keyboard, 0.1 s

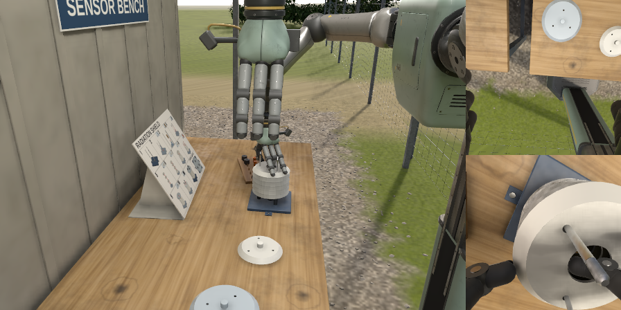R 117 532 1209, 1 100 -8, 38 -8 -92, 45, tips 0 -33 129, 23 97 134, 0 29 132, -23 96 135. L 46 164 580, 0 100 0, 15 0 99, 126, tips 0 76 145, 23 -74 147, 0 -74 147, -23 -74 147. Base. Camera 660, 0 38 93, 100 0 0

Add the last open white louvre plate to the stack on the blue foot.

R> r10 s1 z8 thumb 0 3 -1 ring 0 3 -4
